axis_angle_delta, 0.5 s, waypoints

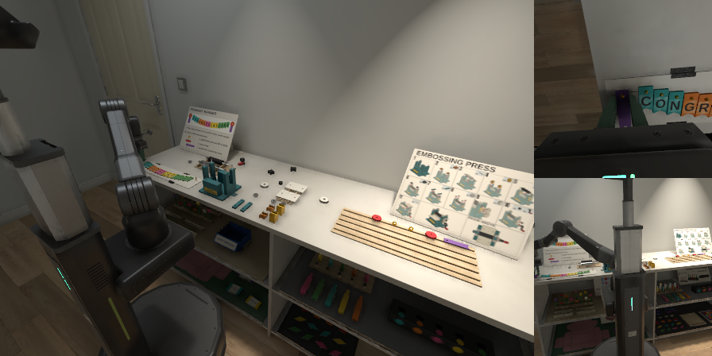R 442 603 26, -1 0 -100, 1 -100 0, 21. Base. Camera -308 -749 654, 75 45 -49, 52 -85 1

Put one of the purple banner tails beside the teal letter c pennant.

position: 0.1 0.0 -0.9; rotation: 0.73 -0.68 0.09 0.1; gripper: 3.1
base: 0.0 0.0 0.0
